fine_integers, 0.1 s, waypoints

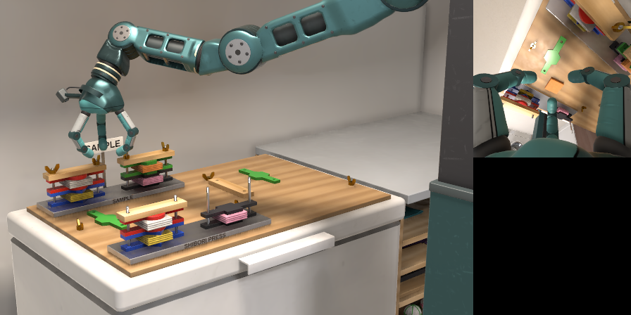R 593 336 169, 0 0 -100, -1 -100 0, 56, tips 0 -36 142, 32 18 142, -31 18 142. Base. Camera -779 1239 618, 70 -66 -27, -69 -73 -1
59293,33587,16901,31406,-91,-62,5587,0,-3588,14153,3197,1846,14171,-3110,1795,14171,0,0,0

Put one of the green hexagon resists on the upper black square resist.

59326,33614,13257,31359,-226,21,5549,0,-3621,14059,3131,1834,14143,-3093,1812,14114,55,0,0
